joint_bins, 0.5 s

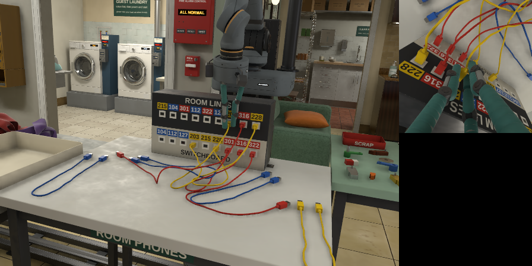R joints -24 26 23 132 -14 41 93, 421 47 154, -19 -3 -98, 96 -21 -18, 18. Torso joints 853. Base. Camera 1434 292 396, -92 -30 -26, -32 94 5

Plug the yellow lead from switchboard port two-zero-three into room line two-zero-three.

125 130 122 139 127 121 130 18 128 128 128 128
